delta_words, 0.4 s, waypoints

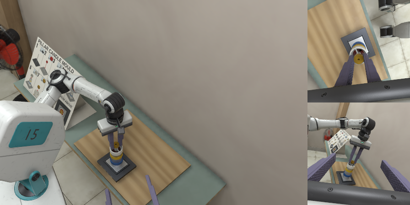R -24 962 503, -25 10 96, 93 -24 27, 128. L -89 1113 776, 0 100 0, -87 0 -49, 27. Camera 1291, 5 74 68, 100 -6 0

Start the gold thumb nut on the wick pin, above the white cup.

R right 0 L right 1 down 2 away 1 cw 49 close 6
